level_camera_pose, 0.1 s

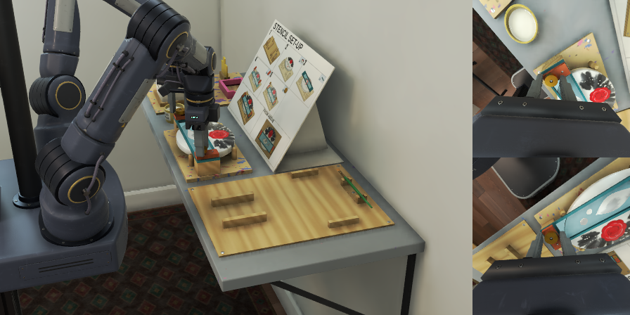R -93 762 1499, 0 100 0, 19 0 98, 34. L -163 762 1733, 0 100 0, 93 0 -36, 34. Base. Camera 838, -1 47 88, 100 1 0
R477690625500600500519500598034 L459690683500600500593500464034 B500500500

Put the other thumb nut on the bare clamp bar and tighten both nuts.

R477690625500600500468500595034 L459690683500600500600500508034
